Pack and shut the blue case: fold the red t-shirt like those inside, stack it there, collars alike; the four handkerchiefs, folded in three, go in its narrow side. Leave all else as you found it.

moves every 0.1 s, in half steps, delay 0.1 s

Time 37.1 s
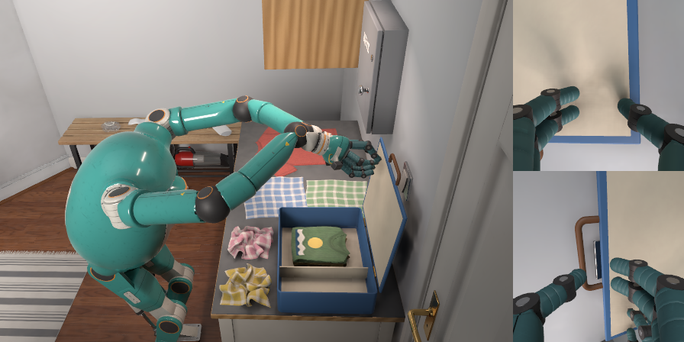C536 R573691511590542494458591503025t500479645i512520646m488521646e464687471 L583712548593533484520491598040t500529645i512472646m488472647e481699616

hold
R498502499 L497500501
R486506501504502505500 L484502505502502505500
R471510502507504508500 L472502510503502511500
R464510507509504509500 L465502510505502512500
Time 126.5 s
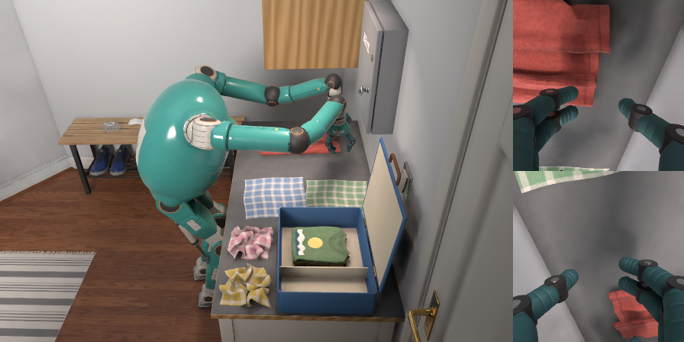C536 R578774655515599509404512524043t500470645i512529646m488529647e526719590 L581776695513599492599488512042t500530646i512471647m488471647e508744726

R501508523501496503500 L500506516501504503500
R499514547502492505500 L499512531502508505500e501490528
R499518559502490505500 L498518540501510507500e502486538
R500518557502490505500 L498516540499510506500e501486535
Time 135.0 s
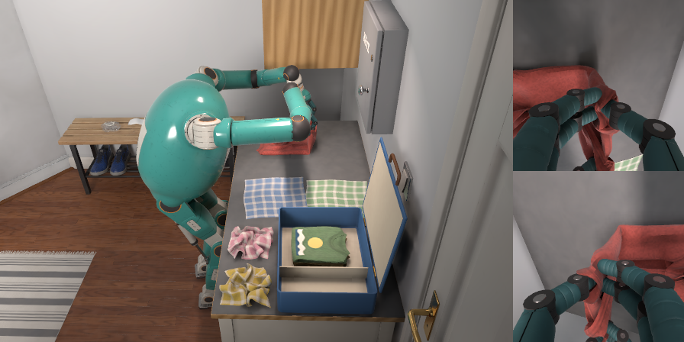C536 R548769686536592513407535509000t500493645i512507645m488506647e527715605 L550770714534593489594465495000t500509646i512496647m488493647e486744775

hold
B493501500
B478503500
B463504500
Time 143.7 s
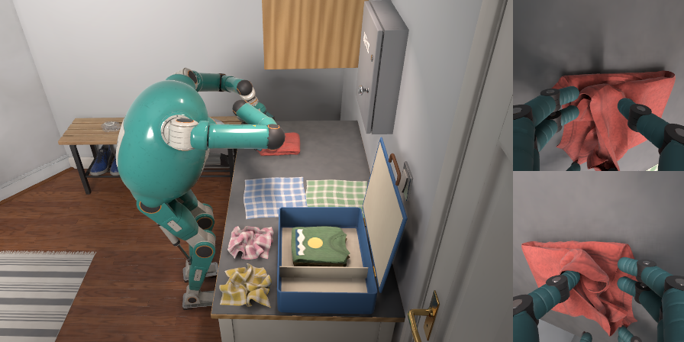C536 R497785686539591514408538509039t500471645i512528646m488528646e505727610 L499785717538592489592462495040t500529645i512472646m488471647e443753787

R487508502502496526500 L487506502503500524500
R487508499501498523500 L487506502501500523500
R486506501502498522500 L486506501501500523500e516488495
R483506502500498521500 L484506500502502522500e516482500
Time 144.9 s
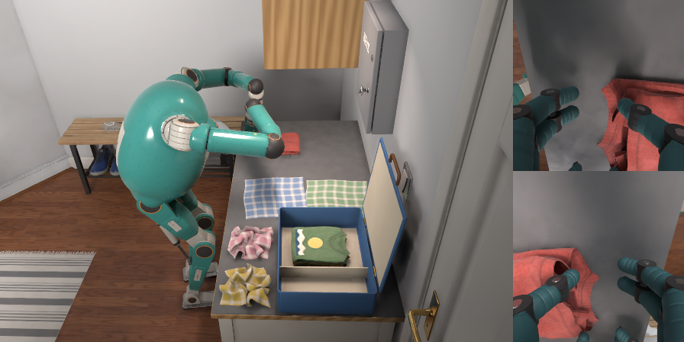C536 R486788687499599517400498506039t500471645i512528646m488528646e504733604 L488788718498600492600501493040t500529645i512472646m488471647e451744786

R478500502 L481502501
R481498501501500503500 L483498502501500503500
R489486499 L489486503499500502500
R497472496498500499500 L498472503498500499500
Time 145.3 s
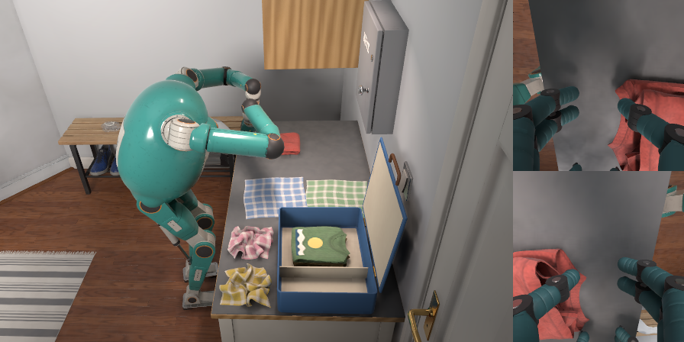C536 R482788687498598518400497506039t500471645i512528646m488528646e504734605 L484788718497600492600503493040t500529645i512472646m488471647e450744787

R504464497499500497500 L503466502499500497500e507468508
R504466497499500497500 L503466502e509456509
R502466497499500497500 L503466504501500498500e505462507
R504466497500500496500 L503466504499500497500
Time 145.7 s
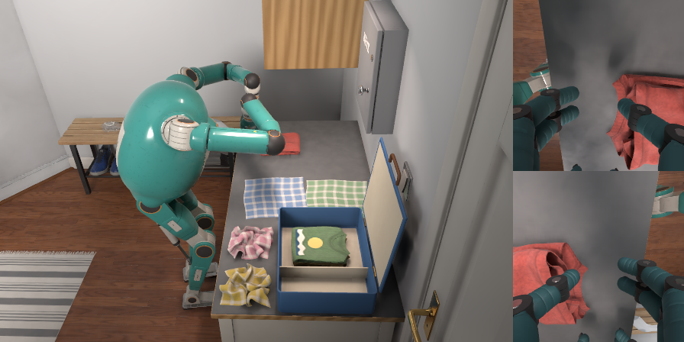C536 R482781686500599517400499506039t500471645i512528646m488528646e505730605 L485781719498600491600501493040t500529645i512472646m488471647e451738789

R501480498 L502480501499500497500
L500494500
hold
hold
R515508502499500497500t500492500i500507500m500508500 L513510498502500497500t500505500i500495500m500496500
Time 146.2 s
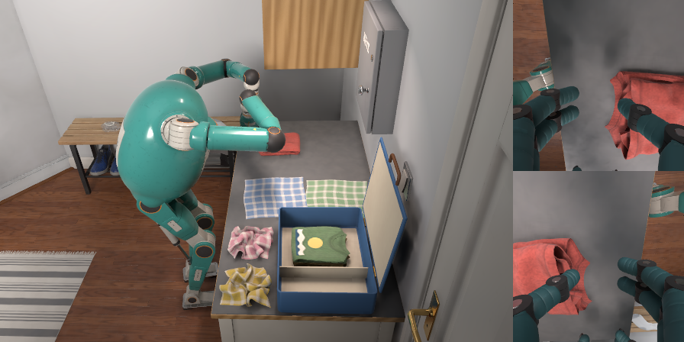C536 R483777686501599517400500506039t500471645i512528646m488528646e505727605 L485777719500600491600500493040t500529645i512472646m488471647e451734789

R529518502497500494500 L526520494501500494500
R533524502495502493500i500506500 L530524491499500493500i500496500m500496500
R532522504497500494500 L531522494500500491500
R532520504498500492500 L529522493502500492500
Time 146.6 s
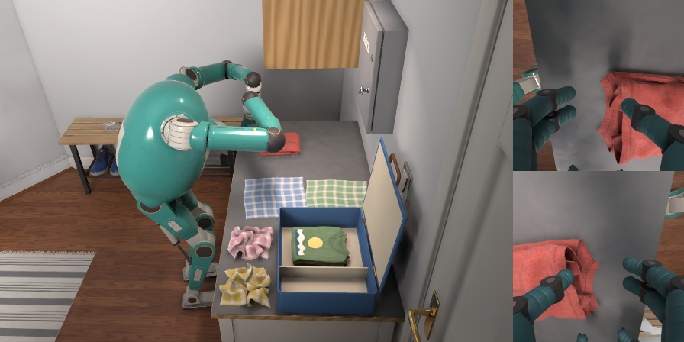C536 R488780686504599515400504506053t500464645i512534646m488535646e505727606 L489780718503600492600496493048t500533645i512468646m488468647e452737788

R530522503498500492500 L526524494501500494500
R520522502 L518522496500500496500
R509520500 L507520499
R503520499 L503520499
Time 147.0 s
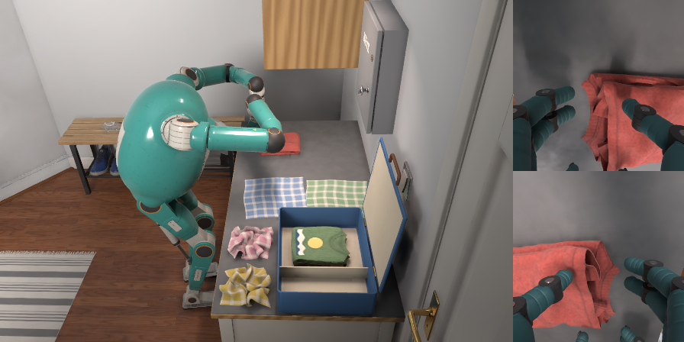C536 R494785687509599513401508506054t500464645i512535646m488535646e505729606 L495785717508599493599492493049t500534645i512467646m488467647e454740786

R502518501 L503520499
R502518501 L503520499
R503518499 L503518499
R501516498 L500516500
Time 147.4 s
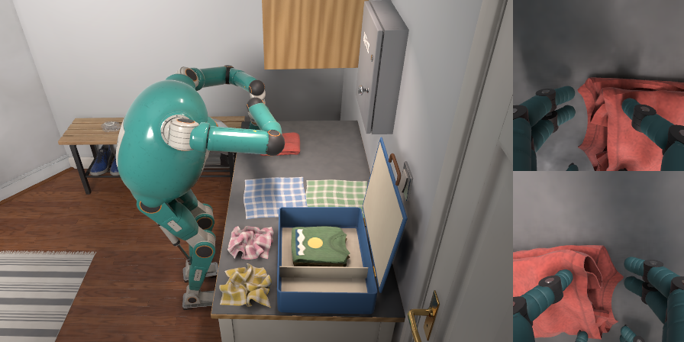C536 R494789687509599513401508506054t500464645i512535646m488535646e504731606 L495790717508599493599491493049t500534645i512467646m488467647e453742785

R500514500 L500514500
R500512500 L500512500
R500510500 L500510500
R500506500 L500506500
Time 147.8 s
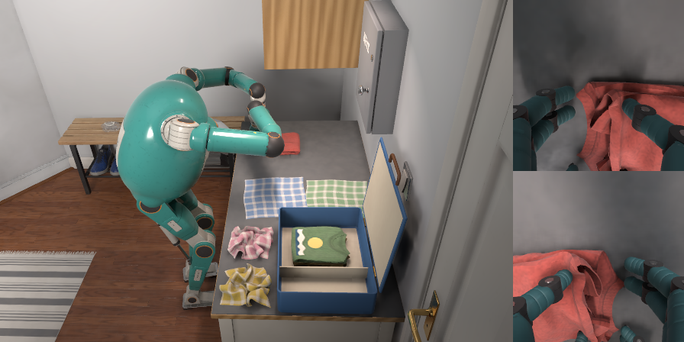C536 R494792687509599513401508506055t500463645i512535646m488535646e504733606 L495793717508599493599491493050t500534645i512467646m488467647e453744785

L500504500
hold
Ri500501500
R500502500498502499500t500504500i500496500m500496500 L500504500500500500500t500496500i500504500m500504500
R503504499499502497500t500505500m500495500 L503504499500500496500t500495500i500505500m500505500
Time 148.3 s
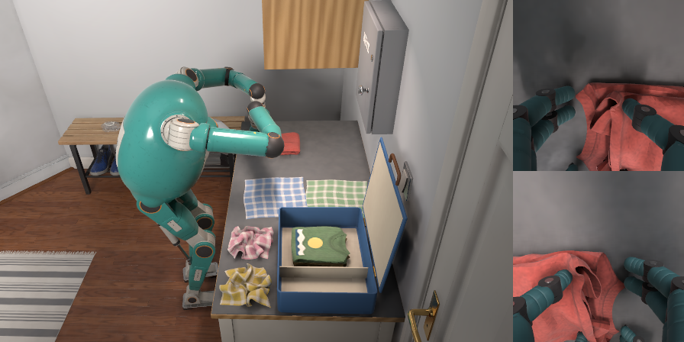C536 R494793687509599513401508506055t500463645i512535646m488535646e504733606 L495793717509599493599491494050t500534645i512467646m488467647e452744785

R504504500499500493500i500495500 L504504500499500493500m500505500
R507504499t500505500m500495500 L504506500t500495500i500505500m500505500
R510506499t500505500m500495500 L509506500t500495500m500505500
R513506498t500505500m500495500 L511506501t500495500m500505500
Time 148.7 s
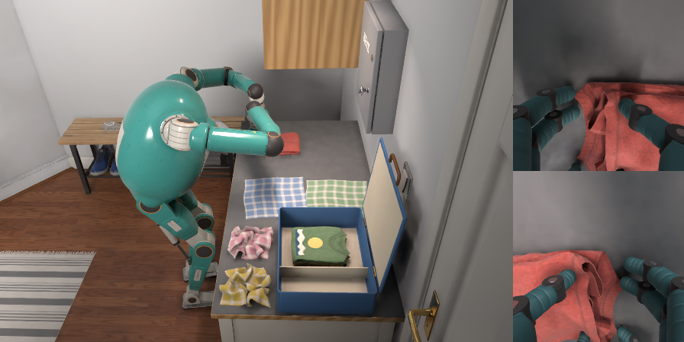C536 R494792687512598513401511506047t500468645i512534646m488530646e504733607 L496793717512599493599488494042t500529645i512468646m488473647e452744786

R513506498t500505500m500495500 L509506500t500495500m500505500
R512506500t500505500m500495500 L509506500t500495500m500505500
R512506500t500505500i500499500m500495500 L509506500t500495500m500505500
R513506498t500505500i500500501m500495500 L509506500t500495500i500505500m500505500
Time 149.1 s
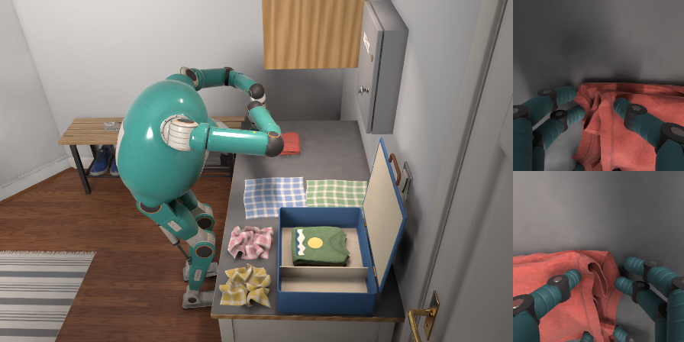C536 R496792687512598513401511506039t500473646i512534646m488524646e504732606 L497793717512599493599488494033t500524645i512469646m488479647e453744785

R513506498t500505500m500496500 L509506500t500495500m500505500
R510506499t500505500i500500501m500495500 L509506500t500495500m500505500
R510508499t500505500m500496500 L509506500t500495500i500505500m500505500
R510508499t500505500i500499500m500495500 L507506499t500495500m500505500
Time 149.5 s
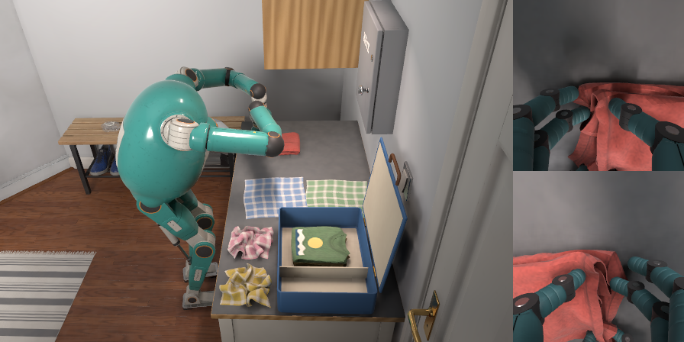C536 R497792686512598513401511506034t500478646i512539647m488519646e504732606 L499793717512599493599488493023t500519645i512472646m488484647e453744785

R511508497t500506500i500499500m500495500 L506506501t500496500i500505500m500505500
R513508498t500506500i500499500m500495500 L506506501t500496500i500505500m500506500
Rt500506499i500499500m500495500 L506506501t500496500i500505500m500506499
R510508499t500506499i500499500m500495500 L504506500t500496500i500505500m500506499
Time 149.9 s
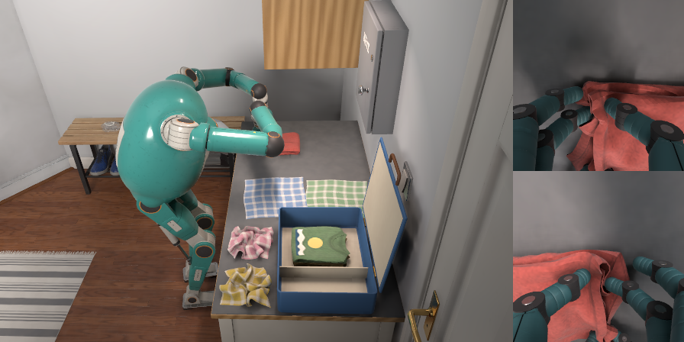C536 R499792686512598513401511506028t500484646i512544646m488513647e504732606 L500793717512599492599487493014t500514645i512477647m488489647e454744784

R510508499t500506500i500499501m500495500 Lt500496500i500505500m500507499
Ri500499501m500495500 L502506501t500501500i500505500
R505508498t500505500i500499501m500494500 Li500505500m500507499
Rt500506500m500494500 Li500505500m500502499
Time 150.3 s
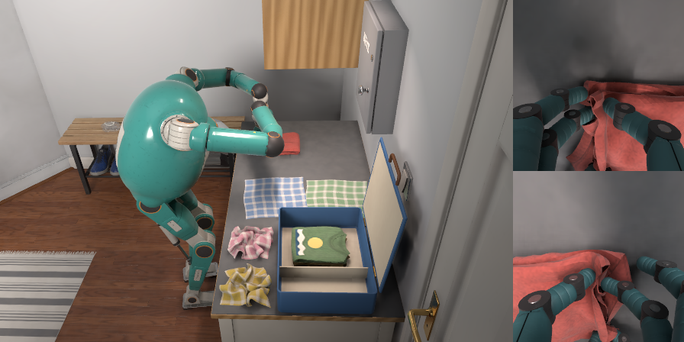C536 R500792686512598513401511506023t500488646i512548646m488509647e504732605 L500793717512599492599487493010t500513645i512481647m488491648e454744784

Rt500507499i500499500m500494499 Li500505500
Rt500502499m500493499 Li500506500
Rt500510495i500491500m500491496 Lt500501501i500506500
Rt500523487i500480499m500482490 Li500507499
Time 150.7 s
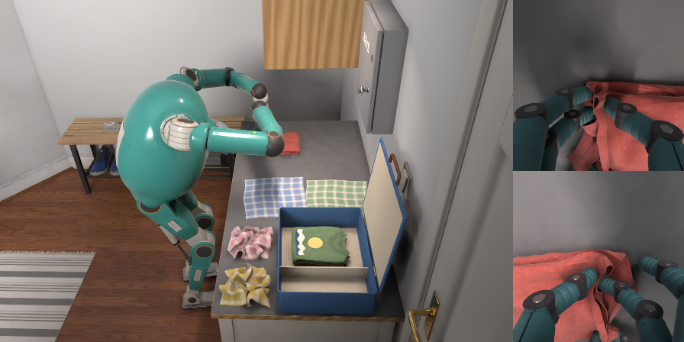C536 R500792686512598513401511506020t500490647i512549646m488506648e504732605 L500793717512599492599487493009t500514645i512485647m488491647e454744784

R503504499t500533479i500469497m500474485 L502502501i500507499
R505494498t500532478i500471496m500473483 L504492500i500507499
R504480497499500497500t500531479i500481496m500469483 L507482499i500507499
R503474499t500528482i500491498m500466482 L507474499499500497500i500507499
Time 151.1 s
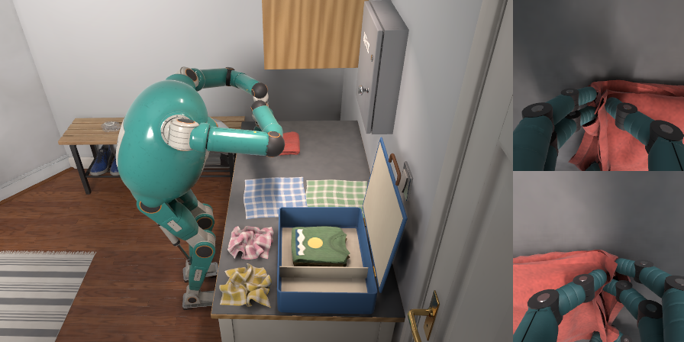C536 R500791686513598513401512506000t500501641i512521643m488509648e504732605 L501792717512599492599488493007t500515646i512491647m488491647e454744784

R503472499t500521488i500499500m500469485 L504470500i500506499
R504472497t500515493i500504502m500473488 L504470500t500499499i500506499
R505472498501500498500t500509496i500507502m500476490 L505472498t500497499i500501499m500502499
R504474500i500505501e504476500 L505474498t500488496i500506497m500508497
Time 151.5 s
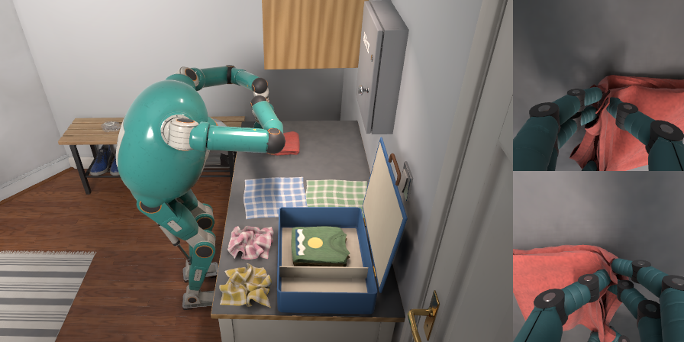C536 R501785686514598513401513506000t500505642i512522644m488511650e505728605 L502785716513599492599486493005t500516646i512496647m488492647e456741784

R503476499i500502500e503478502 L503476499t500481492i500512494m500514494
Lt500478489i500516492m500517492
R500496500 L502496501
Lt500479489
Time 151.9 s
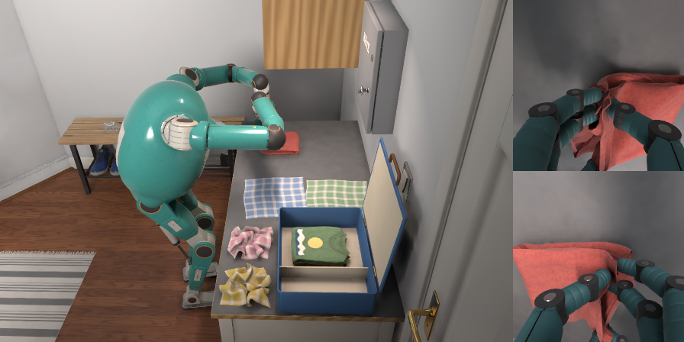C536 R502781686514598513401513507000t500504642i512526645m488511651e506724605 L503781716513599492599486494001t500513645i512495646m488495646e457739784

hold
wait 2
R497502501498500499500t500508495m500477489
R496502500497500498500t500493501i500504501m500492495
R495502502t500471504i500509502m500514497
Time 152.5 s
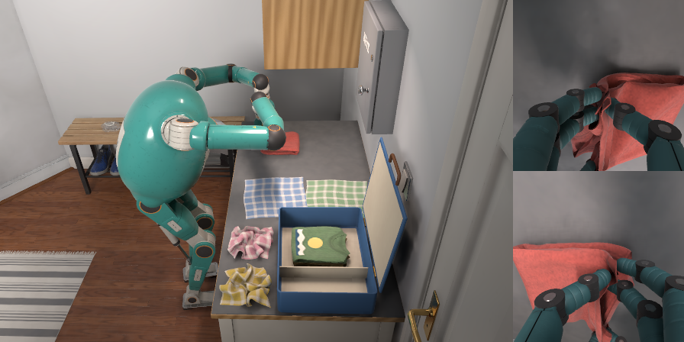C536 R501781686515598512401514506000t500504642i512526645m488511651e506724605 L503782716513599492599486493001t500513645i512495646m488495646e457739784

R495502502499502497500t500460504i500512502m500521497
R495504502497502496500t500464502m500527498 L498500499501498498500
hold
R496502503497500498500t500492499m500510499 L500500500500500500500
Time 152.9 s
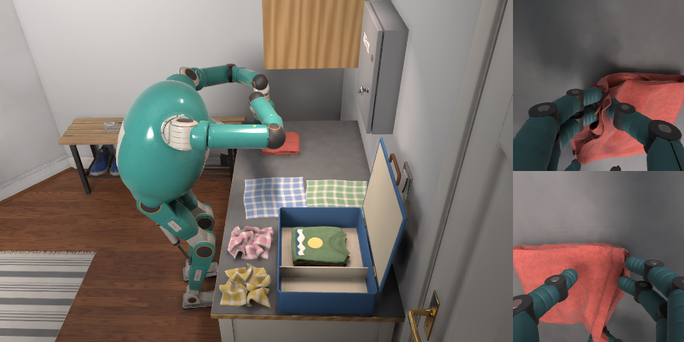C536 R500782686517598510402516507052t500465646i512537647m488532647e506724607 L502781716514599493599486494000t500513645i512495646m488495646e457739784

R496502500
R493504501499500497500
R493504501499500497500
R493504501499500497500
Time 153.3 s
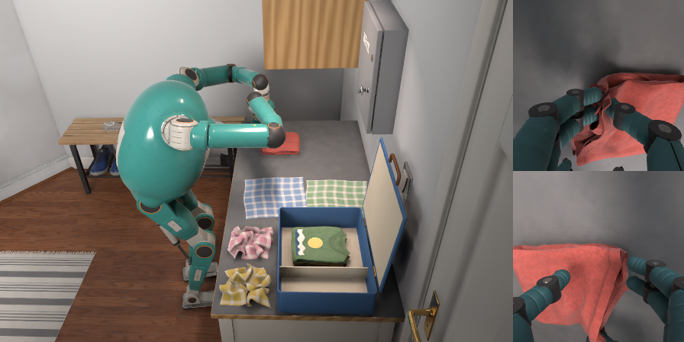C536 R499782686518598509402518507060t500461646i512538647m488538647e505724608 L503781716514599492599486494000t500513645i512495646m488495646e457739784

R495502502499500497500
R494502499500500496500
R494502499500500496500
R495502502
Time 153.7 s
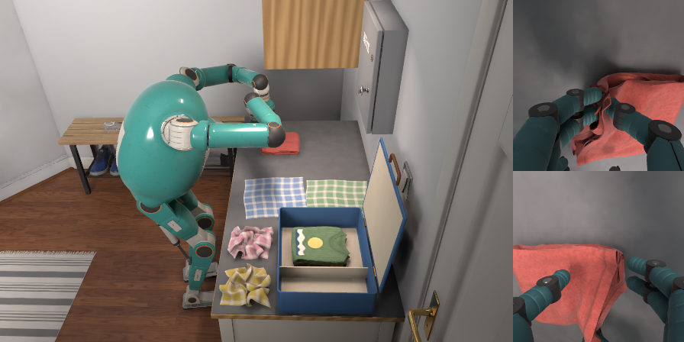C536 R498783686521597509402521507060t500461646i512538647m488538647e505724609 L503781716514599492599486494000t500513645i512495646m488495646e457739784

R495502502499500497500
R493504501500500496500
R491506500500500496500
R491506500500500496500
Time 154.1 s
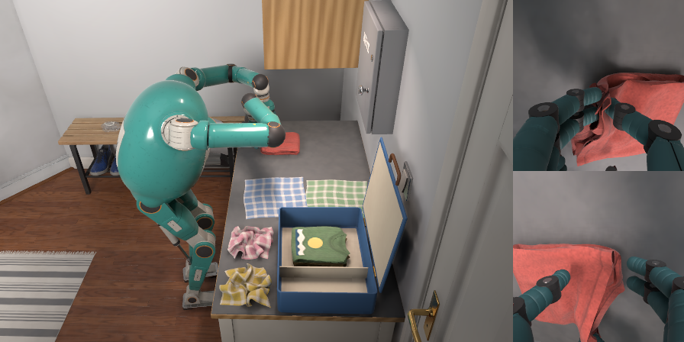C536 R497783686524597509403523507060t500461646i512538647m488538647e505724610 L503781716514599492599486494000t500513645i512495646m488495646e457739784

R491504500498500495500
R493504501
R492506502500500496500
R495512502
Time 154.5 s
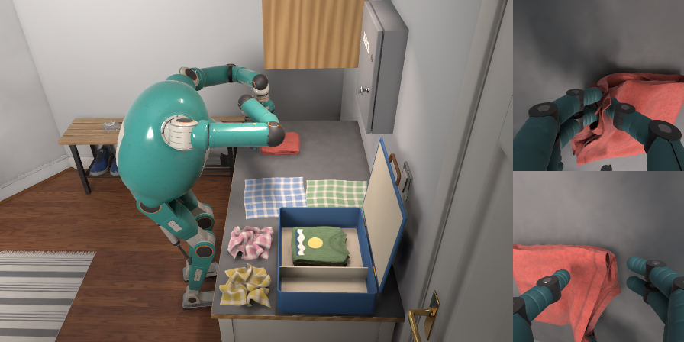C536 R495784686527596508404526507060t500461646i512538647m488538647e505725612 L503781716514599492599486494000t500513645i512495646m488495646e457739784

R498516499
R500518500499502497500
R500518500
R500518500
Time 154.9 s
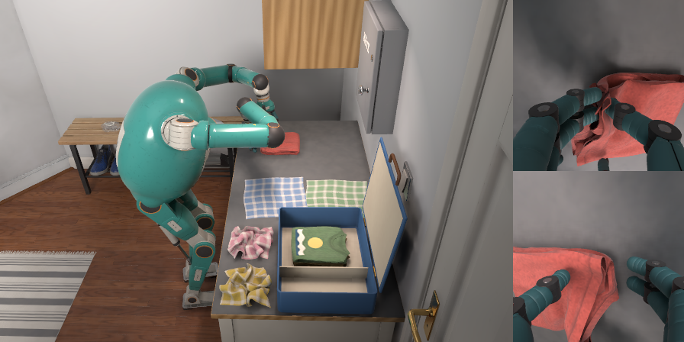C536 R495788686529595508404528507060t500461646i512538647m488538647e505726613 L503782716514599492599486494000t500513645i512495646m488495646e457739784

R500516500
R500510500
hold
hold
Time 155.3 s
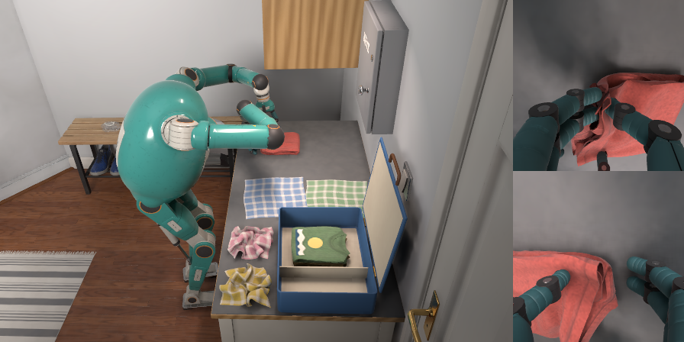C536 R495790686529595508404529507060t500461646i512538647m488538647e505728613 L503781716514599492599486494000t500513645i512495646m488495646e457739784

hold
R502500501t500505500i500495500m500495500
R503502502
R504502505t500505500i500495500m500495500
R506502506t500505500i500495500m500495500
R507502504t500505500i500495500m500495500
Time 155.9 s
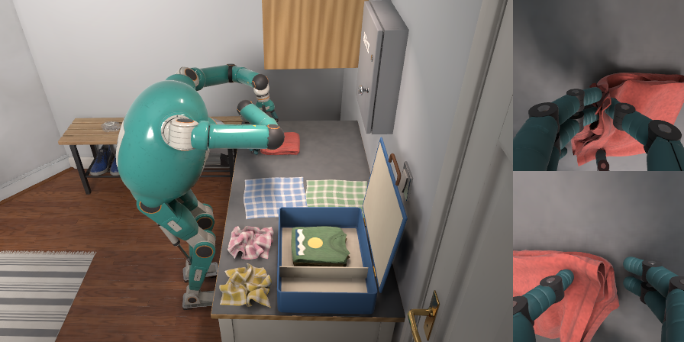C536 R495791687529595508404529507051t500465646i512534647m488534647e505728613 L503782716514599492599486494000t500513645i512495646m488495646e457739784

R505502503t500505500i500494500m500495500
R505502503t500505500i500494500m500495500
R505500503t500505500i500494500m500495500
R504500500t500506500i500494500m500495500
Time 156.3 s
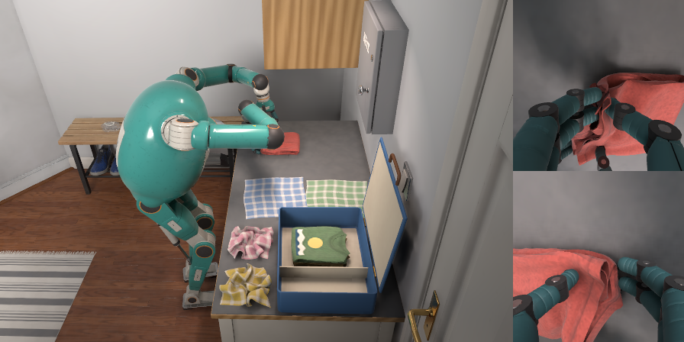C536 R497791688529595508404529507040t500471646i512527647m488528647e504728613 L503782716514599492599486494000t500513645i512495646m488495646e457739784

R504502500t500506500i500494500m500495500
R505502498t500505500i500494500m500495500
R505502498t500506500i500494500m500495500
R504502500t500506500i500494500m500495500
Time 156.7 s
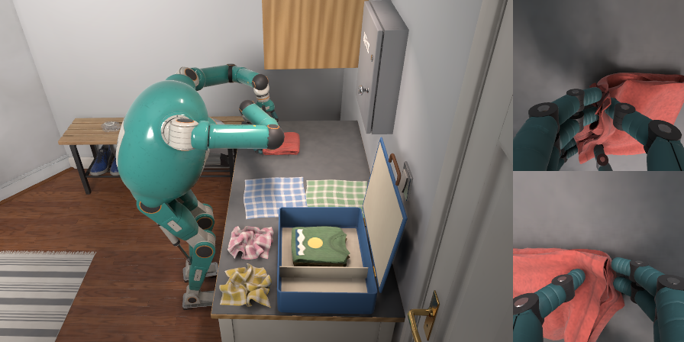C536 R498791688529595508404529507027t500478646i512521647m488523647e505728613 L503782716514599492599486494000t500513645i512495646m488495646e457739784

R504502500t500506500i500494500m500495500
R504502500t500506500i500494500m500495500
R507502499t500506500i500494500m500495500
Rt500506500i500494500m500495500
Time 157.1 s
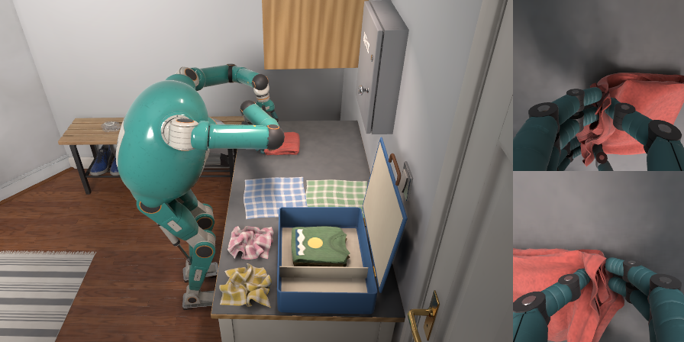C536 R499792688529595508404529507014t500484646i512514647m488517647e505729613 L503782716514599492599486494000t500513645i512495646m488495646e457739784

R504502500t500506500i500493500m500494500
R504502500t500507499i500493499m500494500
R505502498t500507499i500492499m500494500
R505502498t500503498i500496498m500493499
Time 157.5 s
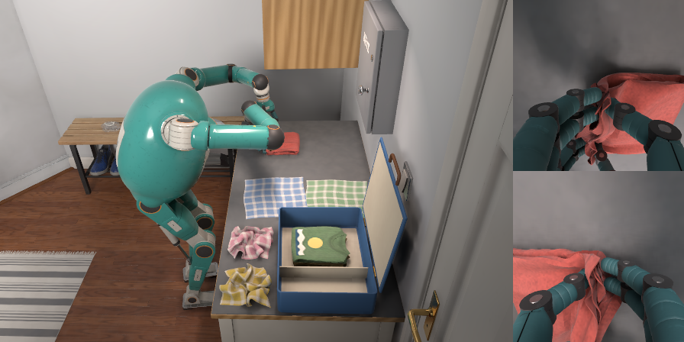C536 R500792688529595508404529507006t500488647i512510648m488512647e505729612 L503782716514599492599486494000t500513645i512495646m488495646e457739784

Rt500503498i500496498m500492499
Rm500492499
Rm500492499
Rm500496498
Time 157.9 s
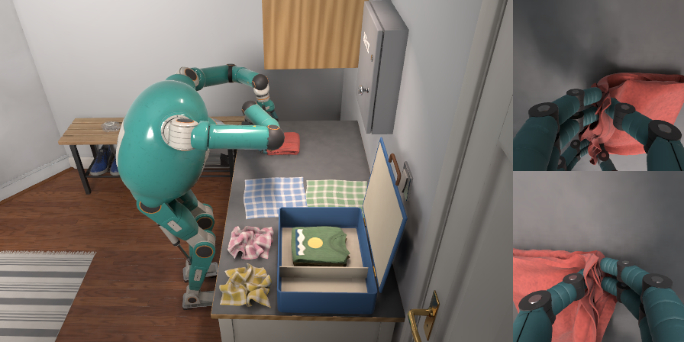C536 R500792688529595508404528507005t500487647i512509648m488509648e505729612 L503782716514599492599486494000t500513645i512495646m488495646e457739784

Rt500517492i500487494m500487493
Rt500529484i500477489m500478488
Rt500536477i500471484m500471483
hold
R500500500
R501492498502500501500
R503480499502498505500
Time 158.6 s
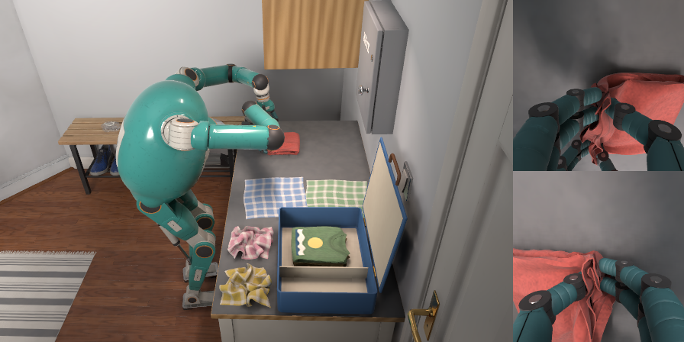C536 R500792688529595508404529507002t500488646i512508647m488507647e505729612 L503782716514599492599486494000t500513645i512495646m488495646e457739784

R505474498502498508500
R505474498502500508500
R504474497502500508500
R504474497504500509500
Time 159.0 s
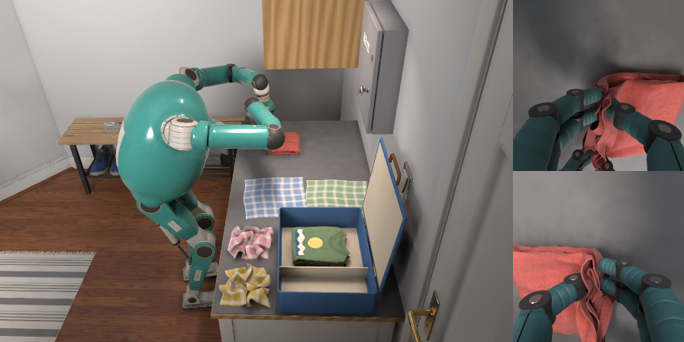C536 R501787687525596510403524507002t500489646i512507647m488507647e505726610 L503781716514599492599486494000t500513645i512495646m488495646e457739784

R505474496505498507500
R504476497503498506500
R503484499502500505500
hold
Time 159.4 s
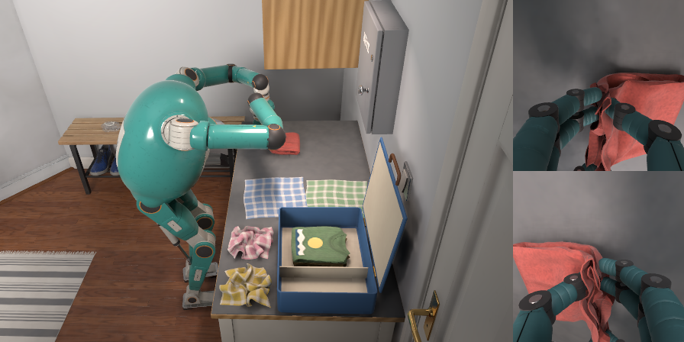C536 R502782687519597513402518507002t500489646i512507647m488507647e506724606 L503781716514599492599486494000t500513645i512495646m488495646e457739784

hold
hold
hold
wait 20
R504486493 L505486496499500497500
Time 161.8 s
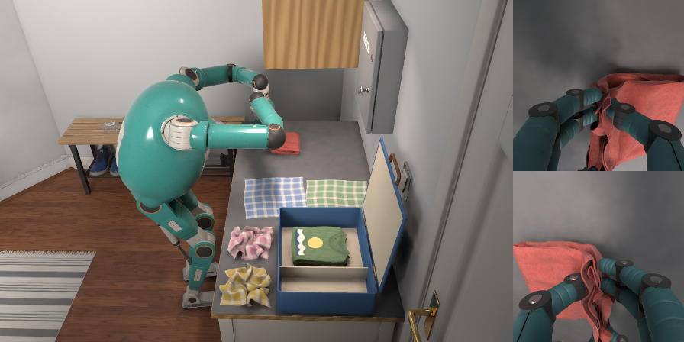C536 R502781687518598513402517507002t500489646i512507647m488508647e506724606 L503781716514599492599486494000t500513645i512495646m488495646e457739784

R509472489499500497500 L509472491
R511466488 L511466488499500497500
R511468488 L511468488499500497500
R511468488 L513468489500500496500
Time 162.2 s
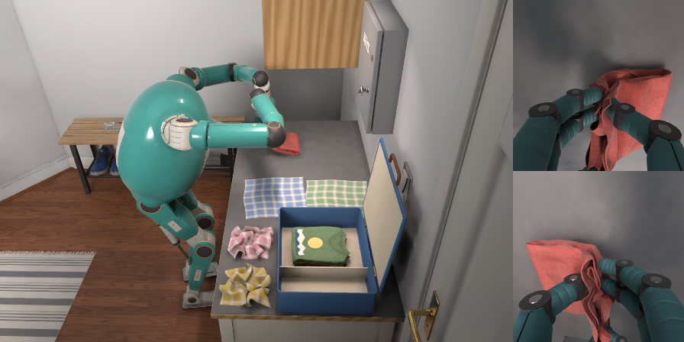C536 R504776684519597512402518507002t500489646i512507647m488508647e506721604 L505776714516598492599484494000t500513645i512495646m488495646e459737783

R511468488499500497500 L513466489
R511468483 L512466486499500497500
R513466484499500497500 L513466484497500496500e516468493
R514464483499500497500 L515466485498500495500e515456497
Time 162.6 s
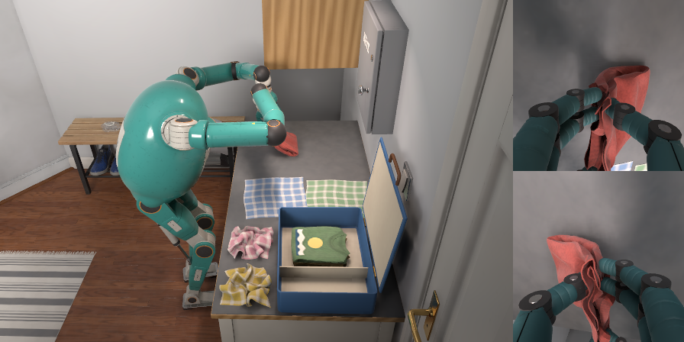C536 R506769681520597512402519507002t500489646i512507647m488507647e506717601 L507769712518598491598482494000t500513645i512495646m488495646e463734780

R514464483 L515464485498500495500e516464493
R514468483499500497500 L516466484497500496500
R515466485500500496500 L516466484497500496500
R508482490 L508482490499500497500i500516492
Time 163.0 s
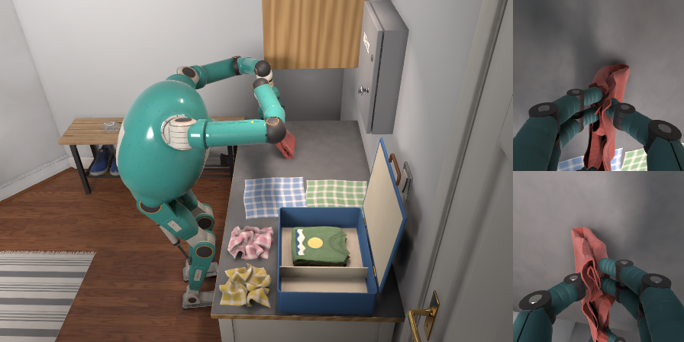C536 R509761678522597512403522507002t500489646i512507647m488507647e506712598 L511761708521597490597478494000t500513645i512496646m488495646e467727779

R502492497
hold
hold
hold
hold
